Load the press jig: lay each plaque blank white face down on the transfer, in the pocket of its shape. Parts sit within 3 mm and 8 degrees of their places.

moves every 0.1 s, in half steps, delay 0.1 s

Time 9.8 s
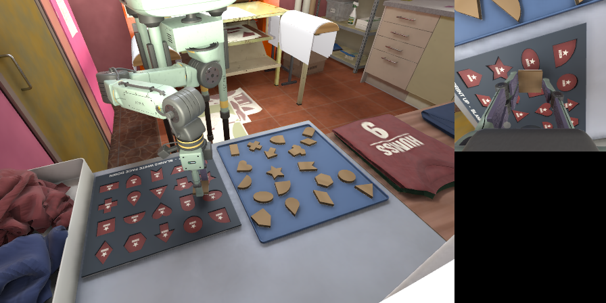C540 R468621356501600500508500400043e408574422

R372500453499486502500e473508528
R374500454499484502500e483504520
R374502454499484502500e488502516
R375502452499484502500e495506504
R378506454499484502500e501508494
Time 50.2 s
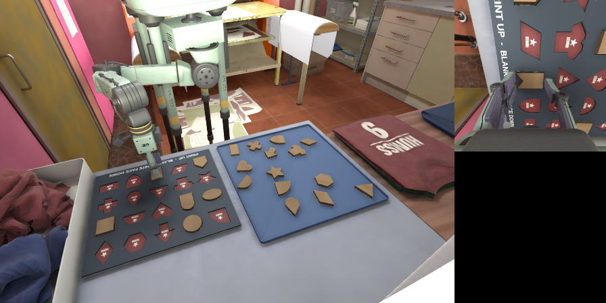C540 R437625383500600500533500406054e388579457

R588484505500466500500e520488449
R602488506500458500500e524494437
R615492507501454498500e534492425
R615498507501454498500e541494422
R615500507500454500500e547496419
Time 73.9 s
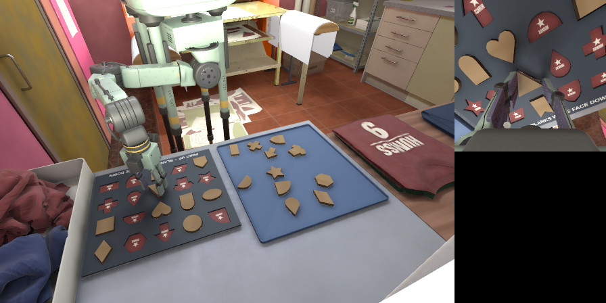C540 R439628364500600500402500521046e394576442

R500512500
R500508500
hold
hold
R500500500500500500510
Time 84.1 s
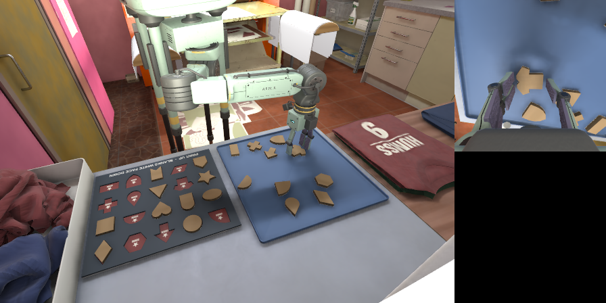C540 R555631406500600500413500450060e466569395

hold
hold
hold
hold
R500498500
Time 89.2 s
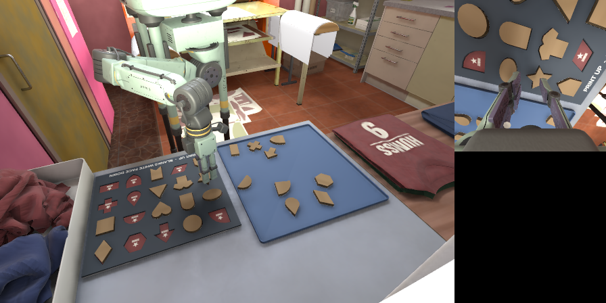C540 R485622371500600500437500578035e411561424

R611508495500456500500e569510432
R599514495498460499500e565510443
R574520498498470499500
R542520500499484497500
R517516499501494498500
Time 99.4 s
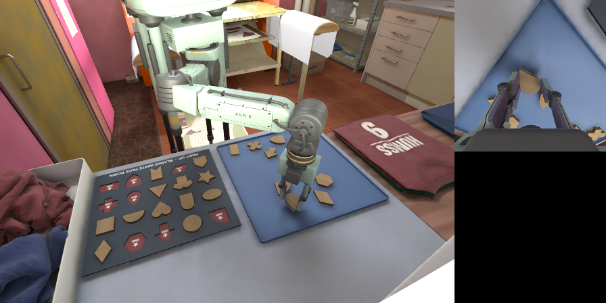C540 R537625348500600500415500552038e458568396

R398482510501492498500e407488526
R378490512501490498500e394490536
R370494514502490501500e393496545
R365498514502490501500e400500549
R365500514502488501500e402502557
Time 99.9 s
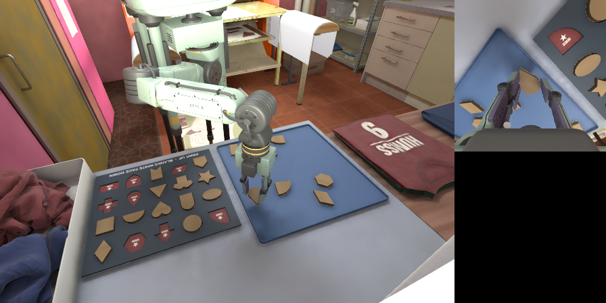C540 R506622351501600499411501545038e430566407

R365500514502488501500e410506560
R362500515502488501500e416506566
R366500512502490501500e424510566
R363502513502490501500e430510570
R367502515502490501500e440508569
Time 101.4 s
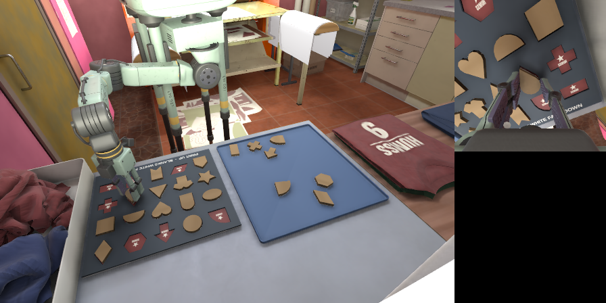C540 R422627360500600500403500522038e393574445

R502506501500498500500
R502514501
R500516500
R500512500
hold
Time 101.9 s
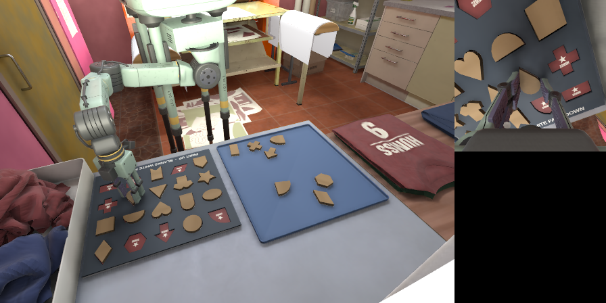C540 R422630360500600500402500521038e392576445

hold
R500502500500500500510
R500502500500500500505
hold
hold
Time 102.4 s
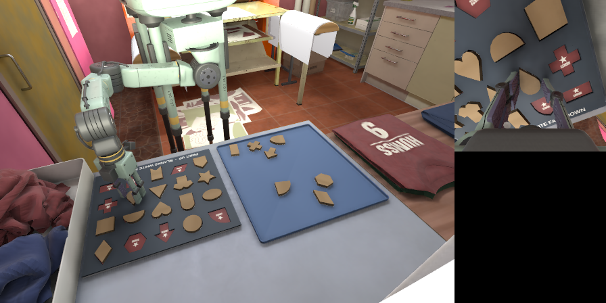C540 R422631360500600500402500521043e392576445

R500498500
R500488500
R502476501500500500493
R507472504
R516474512500498500500
R540478527500494500500e499482509
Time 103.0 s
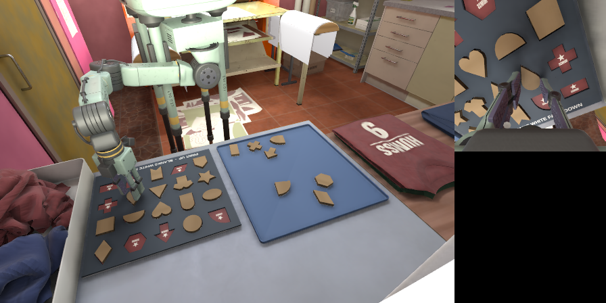C540 R424626361500600500402500521036e393574446

R567480543500492500500e499478513
R588486556502490501500e499484509
R599492565503488499500e500490504
R606496569501486498500e503490499
R606500569501486498500e507488492
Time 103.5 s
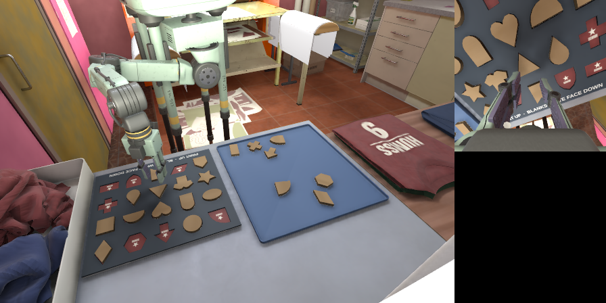C540 R445622375500600500401500512036e393569448

R607500567501488498500
R608500568501488498500
R604500568501488498500e524482465
R606500569501486498500
R607502567501486498500
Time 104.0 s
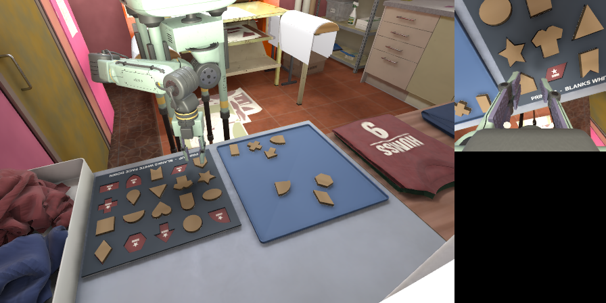C540 R474622394500600499400500500036e398564440

R605506566501488498500e547482438
R595510560501488498500e551480440
R581516552501490498500e550486444
R553520532501494498500e536496461
R527520517
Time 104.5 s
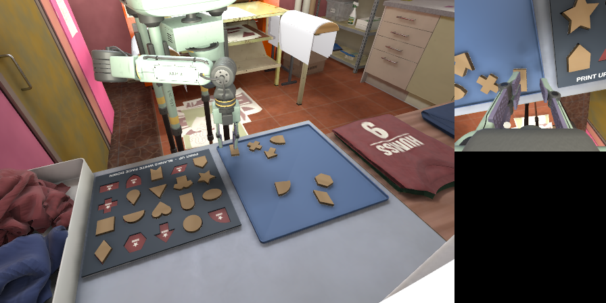C540 R498625410499600499401499489036e410560425

R510512506
hold
hold
hold
R501514498
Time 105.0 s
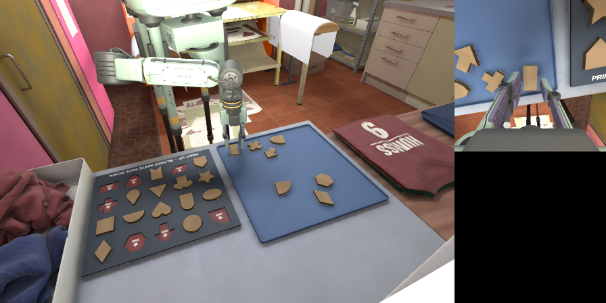C540 R500627411500600500401500489036e411561424

R501526498
R500524500
R500514500500498500486
hold
R500502500
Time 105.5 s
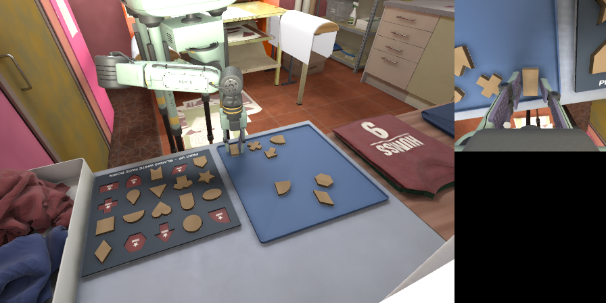C540 R501632411500600500401500488031e411563423

hold
hold
hold
R500498500500500500493
R500484500500500500504
R497470501
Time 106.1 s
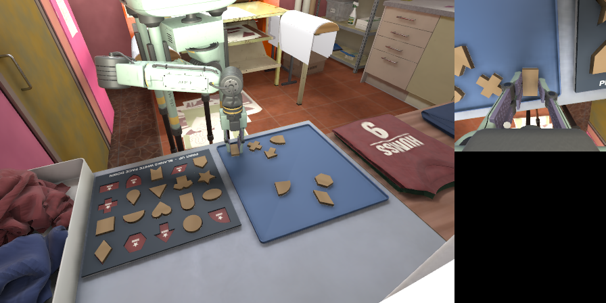C540 R501631411500600500401500488028e411563423

R492468498500496500500
R481472493500490500500
R453478481500478500500e463510538
R424482470500464500500e448526555
R402486461500450500500e439546566
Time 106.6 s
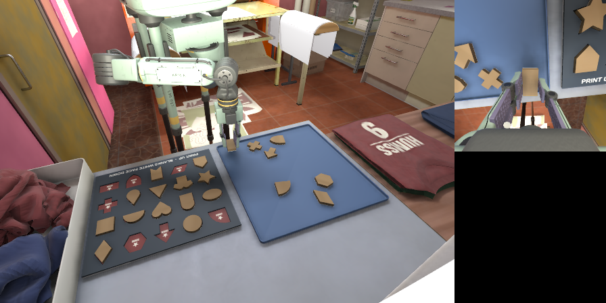C540 R493623408500600500403500475028e403565432

R389492456501444503500e442552568
R385496454499442502500e451550569
R383500454499440502500e457530575
R381502453499440502500e469508570
R383502454499442502500e478506559
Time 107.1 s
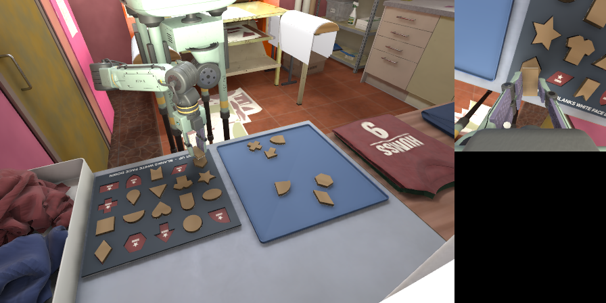C540 R462622396501600500430501429028e390575452

R381500453499440502500e485494552
R379500452499438502500e488496542
R382500452498440503500e491510527
R384504453498442503500e495498520
R384506453499440502500e499488509
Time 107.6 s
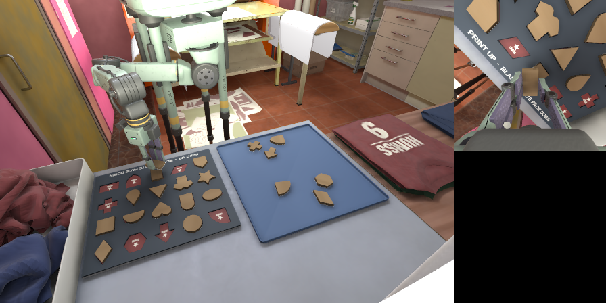C540 R430622383501600500479501402028e387576462

R384506453499442502500e500498500
R395512457499448502500e501512491
R413518466499456502500e501516487
R444522477498470503500e500514493
R472522485498484503500e499512497
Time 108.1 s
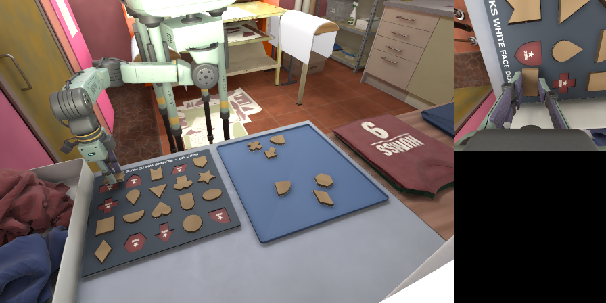C540 R402625373501600501527501404028e387579460

R491514492499494502500e500508496
Re500502500
hold
hold
R500508500
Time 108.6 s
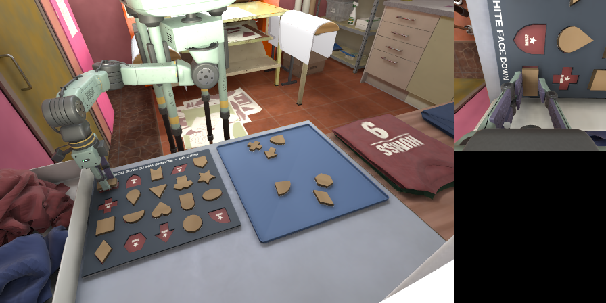C540 R400627371500600500531500405028e387580460

R502514501
R503516499
R501512498
R500506500
R500502500
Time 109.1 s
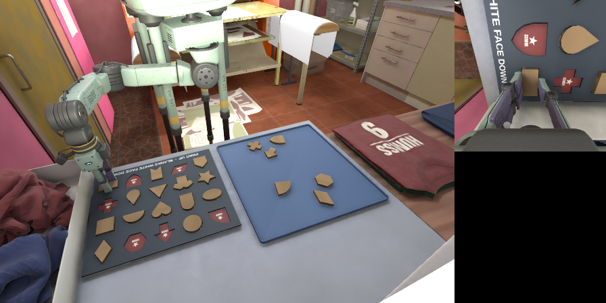C540 R400630371500600500531500405028e386581460

hold
hold
R500502500500502500510
R500502500500502500505
hold
hold
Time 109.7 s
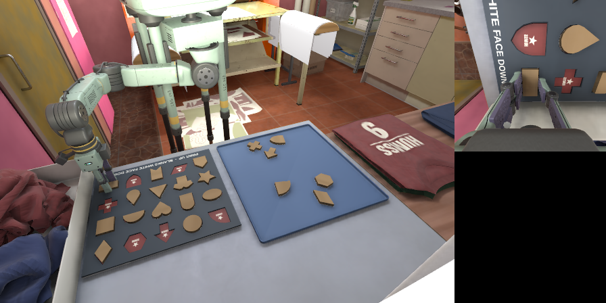C540 R400631371500600500530500405036e386581460

R501494498
R500482500
R504474500500500500527
R511474502
R533476508500504500500e502484501
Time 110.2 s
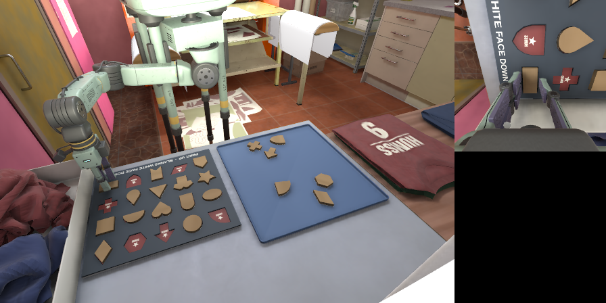C540 R401626371500600500530500405036e387579459

R563478515500512500500e501480505
R593482524500516500500e503482499
R612490528500518500500e504486493
R621496529500520500500e507486485
R622498530501522498500e509484477
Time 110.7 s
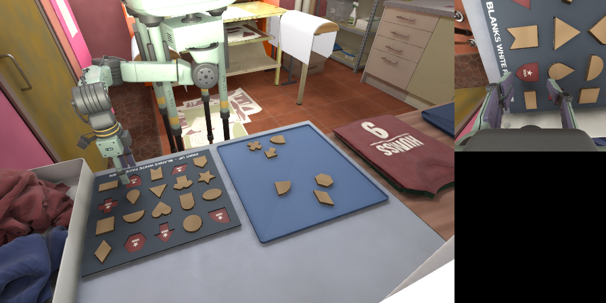C540 R423622377499600500518500402063e388575458

R622498530501522498500e514484466
R625500529501520498500e516484458
R625500529501520498500e525478447
R627500530501522498500e531472442
R624500531501522498500e537474436
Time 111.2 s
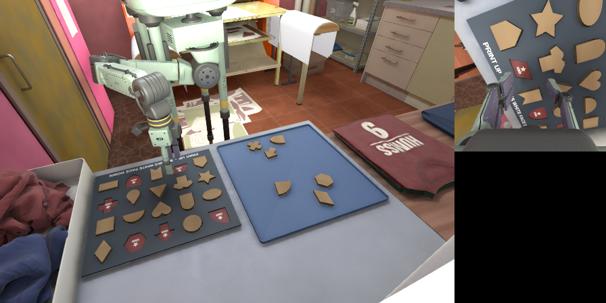C540 R457622385499600500497500400063e394568446

R622500530501520498500e543472433
R622500530501520498500e554472427
R625500529499522497500e565470425
R623500528499522497500e572470424
R625500529501520498500e579498412
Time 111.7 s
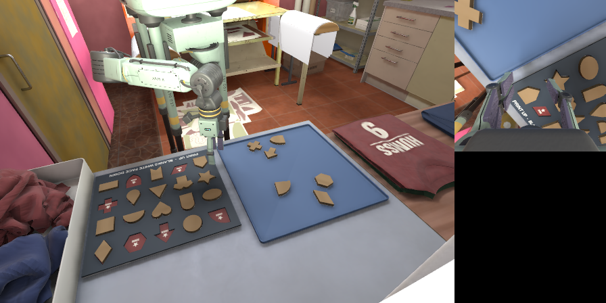C540 R491622394499600500477500403063e410559426

R625502529501520498500e591508412
R623504528501520498500e598498424
R619508528499520497500e601516426
R602514525498518499500e591522438
R577520519501514498500e573512460
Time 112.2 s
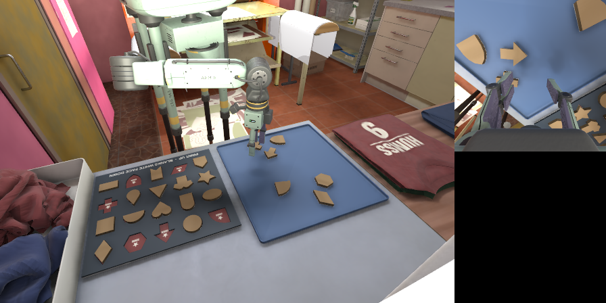C540 R524623402500600500459500409063e436562405

R543522510
R518518504499502497500
R504508500498502499500
hold
hold
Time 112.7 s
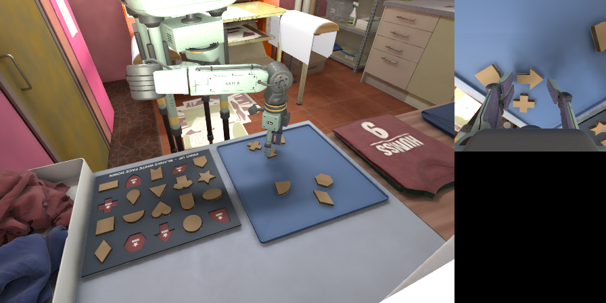C540 R533627404500600500454500411063e442563402

R500512500
R500524500
R500522500
R500514500500500500486
hold
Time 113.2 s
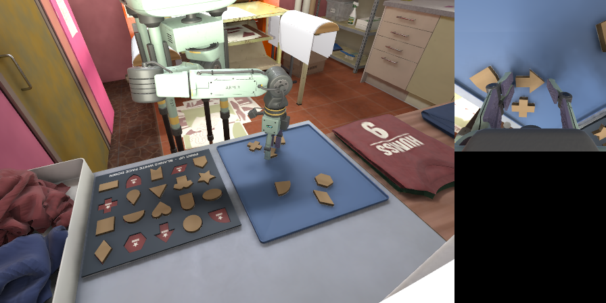C540 R533631404500600500454500411063e442565401

hold
hold
hold
R500500500500500500493
R500498500500500500504
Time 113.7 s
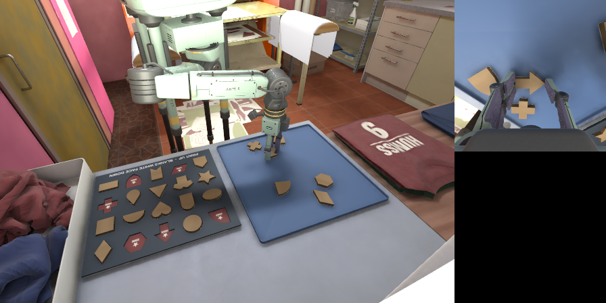C540 R533632404500600500454500411055e442565401

R500486500
R498472499
R494468494500498500500
R485470486501494498500e484488511
R462476465500490500500e464494518
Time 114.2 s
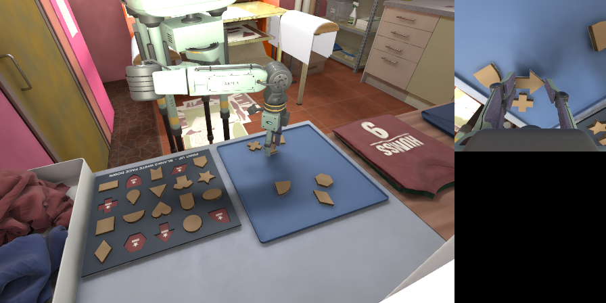C540 R531625403500600500456500410055e440563403

R440480445500484500500e446506523
R423486427500478500500e437518527
R413492416500474500500e435522530
R409496414500474500500
R405500414499474502500
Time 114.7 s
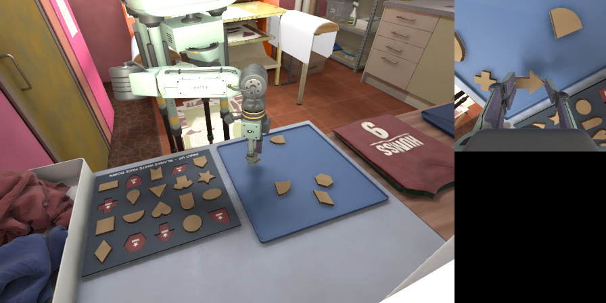C540 R510622383501600501476501403055e423568410

R408500413499474502500e459520524
R408500413499474502500e468512522
R408500413499474502500e476514516
R409502414497474501500e481516512
R408502413497472501500e489512507
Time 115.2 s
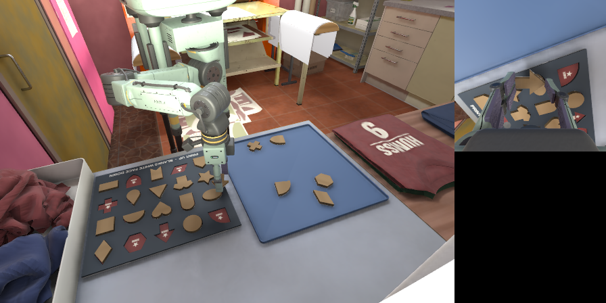C540 R484622359501600501500501400055e415574416

R409500414497472501500e497506501
R409504414497474501500e503508495
R409508414499474502500e512508488
R418514420499476502500e517510484
R433518433496480502500e517510484
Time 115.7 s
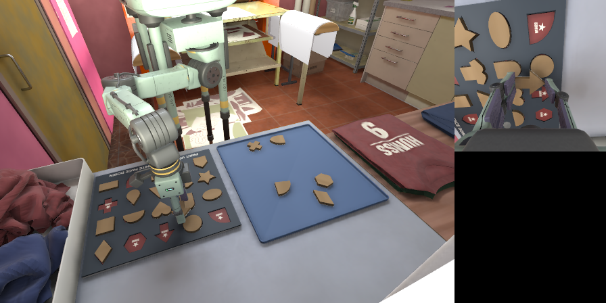C540 R459623336501600502525501403055e416576414

R456522457496488502500
R481522477497494501500
R495514490
R499506497499498502500
hold
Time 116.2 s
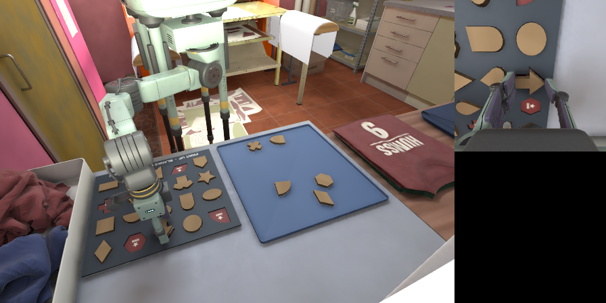C540 R452628330500600500531500405055e418579412

hold
R503508499
R503514499500502500500
R502516501
R500512500
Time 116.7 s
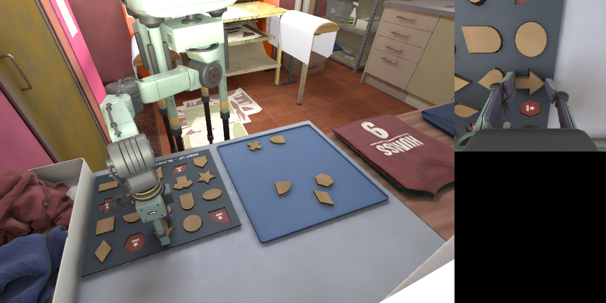C540 R453630330500600500531500405056e418580412

R500508500
hold
hold
hold
R500500500500500500510
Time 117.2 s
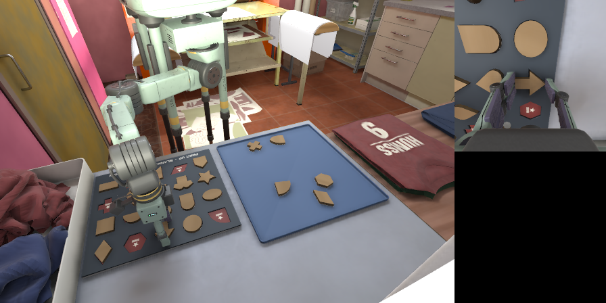C540 R453631330500600500531500405055e418580412

R500500500500500500505
hold
hold
R500494500
R500482500
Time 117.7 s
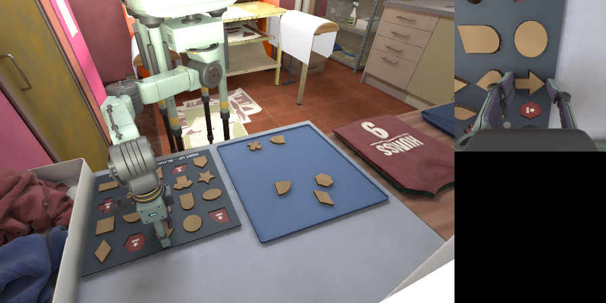C540 R453630330500600500531500405061e418580412

R503472502500500500493
R510472503
R530476511500502500500e505480499
R558478524500504500500
R582482534500506500500
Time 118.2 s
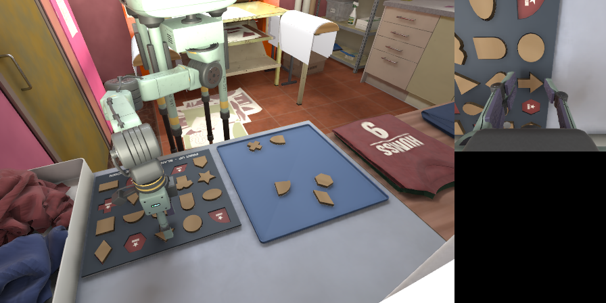C540 R460623332500600500529500404054e419576412

R600488540500508500500e516492489
R607494544501510498500e520490486
R608498545501510498500e528494482
R610500546501508498500e535496477
R611500544500508500500e542498474
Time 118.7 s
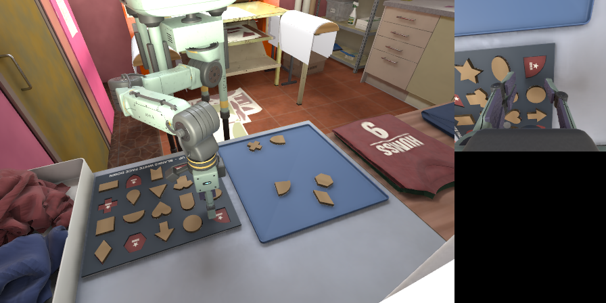C540 R489622344500600500521500402054e425574408

R611498544500508500500e546492474
R610500546501508498500e552494473
R608502545501508498500e560496471
R608504545501508498500e563496473
R601508542501508498500e561496476
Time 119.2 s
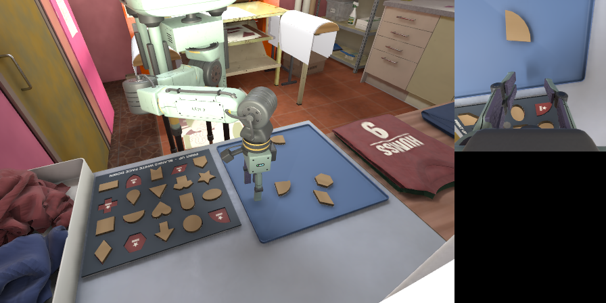C540 R519622357500600500513500401054e441572400

R589514538500508500500
R566518526500506500500
R540522515
R515518507
R503508502
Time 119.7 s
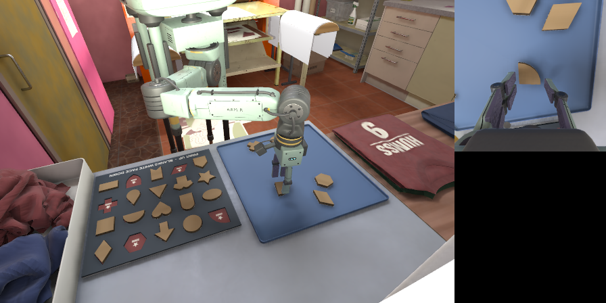C540 R535627363500600500509500400054e451574396

R500502500
hold
hold
hold
R500512500
R498524499
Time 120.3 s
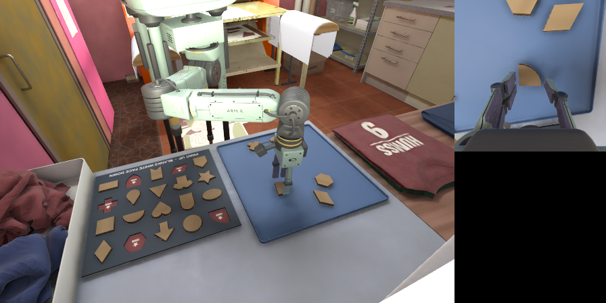C540 R535628363500600500509500400054e451575396

R498522499
R500514500500502500486
R500506500e500498500
R500502500500500500500e499492502
Re499494502
